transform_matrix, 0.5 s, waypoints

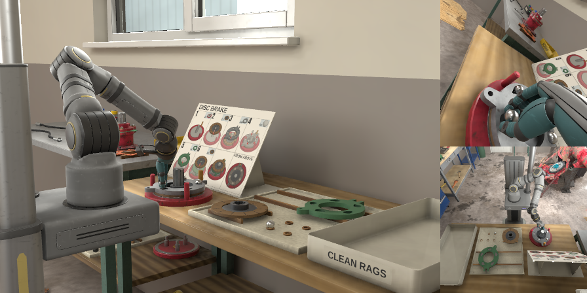R 412 250 54, 0 0 -100, 57 82 0, 14, tips 13 26 104, 20 52 106, 5 53 105. Base. Camera -529 -1175 460, 63 76 -17, 77 -64 0
matrix: -0.824 0.567 0.002 0.412 0.567 0.824 0.001 0.250 -0.001 0.002 -1.000 0.054; gripper: 0.014; thumb: 0.013 0.026 0.104; index: 0.020 0.052 0.106; middle: 0.005 0.053 0.105
base: 0.000 0.000 0.000

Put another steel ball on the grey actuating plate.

gripper: 0.018; thumb: 0.013 0.023 0.104; index: 0.020 0.055 0.105; middle: 0.005 0.055 0.105
